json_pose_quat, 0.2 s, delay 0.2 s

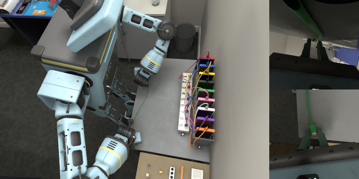R 222 -313 12, 0 0 -100, 94 34 0, 23. L 198 222 15, -6 87 -50, -100 -7 0, 19. Base. Camera 430 -486 1025, -23 44 -87, 97 20 -16
{"right": {"position": [0.222, -0.313, 0.012], "rotation": [0.002, 0.576, 0.817, -0.001], "gripper": 0.023}, "left": {"position": [0.198, 0.222, 0.015], "rotation": [0.343, -0.634, 0.588, 0.367], "gripper": 0.019}, "base": [0.000, 0.000, 0.000]}

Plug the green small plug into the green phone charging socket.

{"right": {"position": [0.222, -0.313, 0.011], "rotation": [0.005, 0.576, 0.817, 0.001], "gripper": 0.000}, "left": {"position": [0.198, 0.222, 0.014], "rotation": [0.340, -0.635, 0.589, 0.366], "gripper": 0.000}}
